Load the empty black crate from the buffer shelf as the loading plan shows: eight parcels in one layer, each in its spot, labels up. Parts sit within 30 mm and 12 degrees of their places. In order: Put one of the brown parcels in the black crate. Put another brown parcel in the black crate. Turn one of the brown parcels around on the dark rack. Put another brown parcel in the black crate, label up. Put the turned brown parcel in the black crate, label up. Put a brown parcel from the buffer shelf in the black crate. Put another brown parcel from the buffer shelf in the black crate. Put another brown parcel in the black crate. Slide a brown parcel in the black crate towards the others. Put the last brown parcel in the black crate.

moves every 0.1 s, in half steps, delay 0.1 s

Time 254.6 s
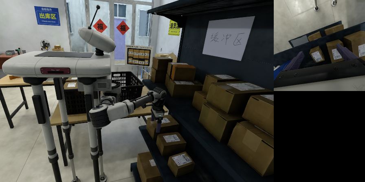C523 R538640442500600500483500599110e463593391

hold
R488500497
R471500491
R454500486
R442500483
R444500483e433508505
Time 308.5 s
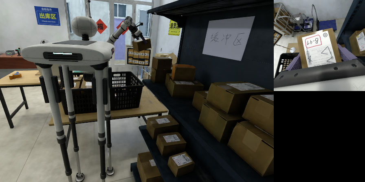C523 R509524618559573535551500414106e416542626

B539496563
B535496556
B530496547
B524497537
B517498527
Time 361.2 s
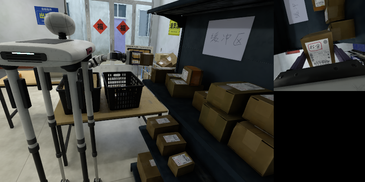C523 R510553551600503498497600492087e389579615

R430540573489498504500
R430540573489498504500e384546513
R430540573487496505500
R430542573486494507500
R432544575484492509500
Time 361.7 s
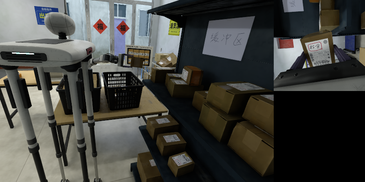C523 R491565571600508501492598480087e359590618

R435544578481490510500
R437544578478486514500
R442544577478482516500e414498471
R449542571478480518500e432488473
R457540564477478519500
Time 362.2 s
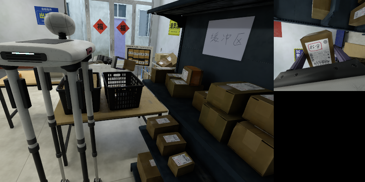C523 R475576589598519509485591462087e338594612

R465538558477478519500
R470534553477478519500
R473530547479478520500
R476528542479478520500
R481526539479476520500
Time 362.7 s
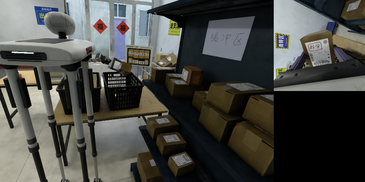C523 R465587605587543523479576438087e329587608

R484524535479476520500
R487524532479478520500
R487522532482478518500
R487520530482476518500
R490520526481476520500
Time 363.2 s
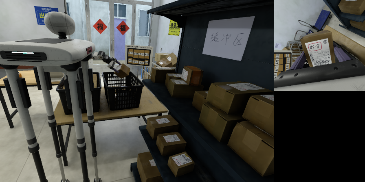C523 R460594615572563529482558420087e333578608

R490520526481478520500
R490520526481478520500
R490520526481476520500
R490520524481476520500
R488518524481478520500
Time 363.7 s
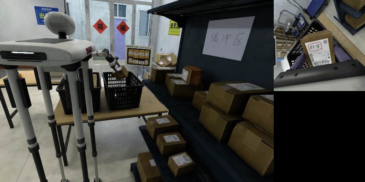C523 R458600622551581529491538408087e341569610

R489518522479478520500
R490518524479476520500
R490518524481476520500
R491516523481478520500
R489516522481478520500
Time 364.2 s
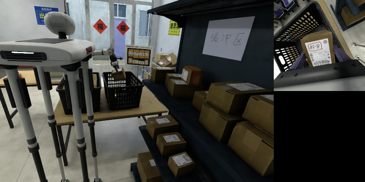C523 R455605628528594520507519402087e351564611

R489516522481476522500
R489516522481476522500
R491518521481478520500
R491524521482480518500
R495550515487484513500
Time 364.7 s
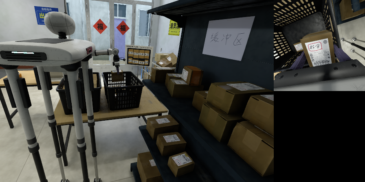C523 R452610634506600505526503403087e362564613

R496582507494490509500
R497600503
R500604502
R500604500
R500606500
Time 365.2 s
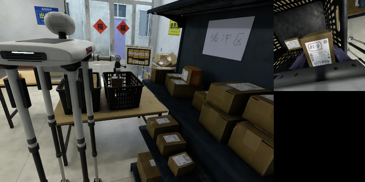C523 R451634636500600500531500405087e363575616

R500604500
R500602500
R500584498
R500562498
R500532500
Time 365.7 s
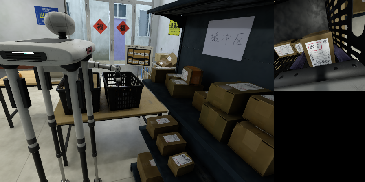C523 R451661636500600500531500405087e364587618

hold
hold
hold
hold
R495508485
R492522474
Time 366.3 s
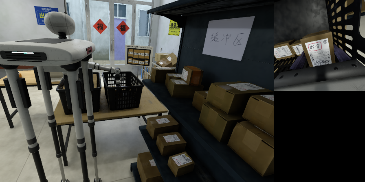C523 R451664636501600501531500405087e364588618

R490542471
R493556478498500502500
R494568488
R498572498e506546501
R500570498
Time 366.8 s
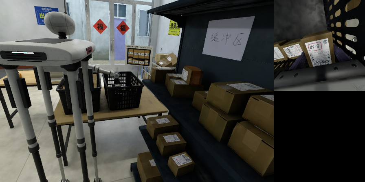C523 R449676630500600500531500405087e363594618

R500564500
R500548500
R500538500
R500526500
R498518500
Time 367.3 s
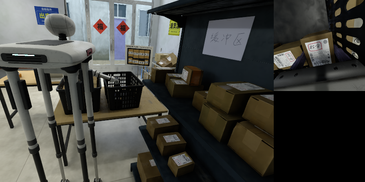C523 R449692630500600500531500405087e366604618

R500508500
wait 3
R500500500500500500510
R500500500500500500505
hold
hold
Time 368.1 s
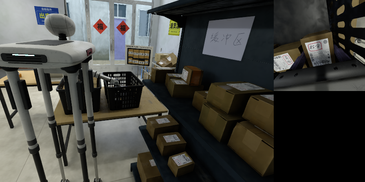C523 R449694630500600500531500405087e366605618

hold
hold
hold
hold
R500482500
R500462500
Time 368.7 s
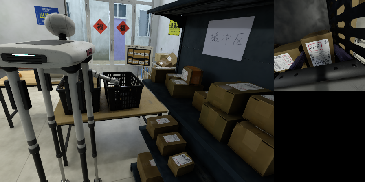C523 R449693630500600500531500405092e366604618

R500446500
R498438500
R498430500
R500422498
R502410498
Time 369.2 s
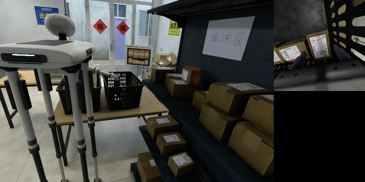C523 R449675630500600500531500405092e363594618

R500402500
R498396500
R500394500
R500394500
R500394498500500500500
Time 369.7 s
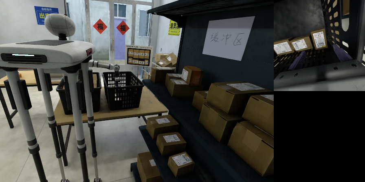C523 R449648630500600500531500405092e361580616

R503394497
R508396494498502498500
R518402482497508493500
R532410466496516489518
R548418451494522482500
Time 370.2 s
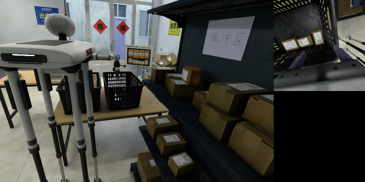C523 R453620626505600498525497403092e362568614

R556426441493524478500
R559430437493526478500
R559430437493526478500
R559428437493526478500
R557428437493526476500
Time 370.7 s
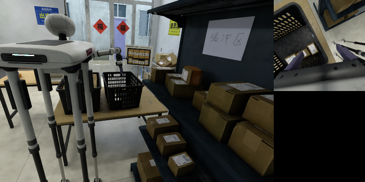C523 R469600610524596489500488401110e368566614

R557430437491526475500
R557430437491526477500
R559428437493526478500
R560428435493526476500
R558428435493526476500
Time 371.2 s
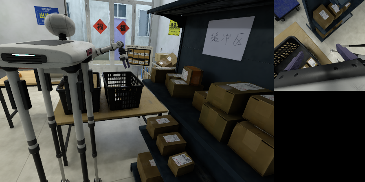C523 R485581593540588475473485405110e380565613

R555428437493526476500
R555426437493526476500
R556426435491526477500
R556426435491526477500
R555428437493526476500
